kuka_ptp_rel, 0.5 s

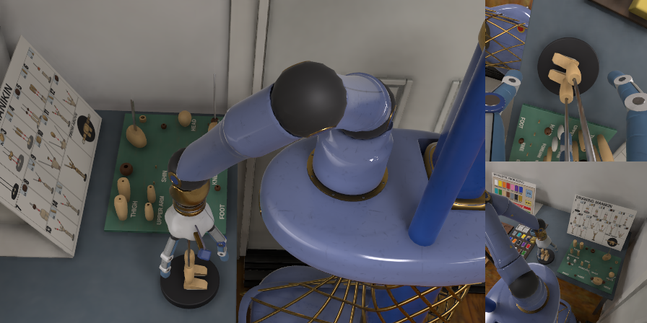R joints -63 46 -48 134 72 32 -33, 368 107 104, 2 -3 -100, 98 -17 2, 121, tips 0 -70 150, 58 34 151, -58 34 151. Torso joints 590. Base. Camera 315 808 1160, -4 -66 -75, -100 1 5

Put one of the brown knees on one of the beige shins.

PTP_REL {A1 0.00, A2 0.01, A3 -0.02, A4 0.00, A5 0.04, A6 0.01, A7 -0.05}
GRIP(141.7)
SET_thumb({thumb_x 0.0, thumb_y -8.1, thumb_z -3.3})
SET_index({index_x 5.5, index_y 2.8, index_z -2.0})
SET_middle({middle_x -5.5, middle_y 2.6, middle_z -1.8})
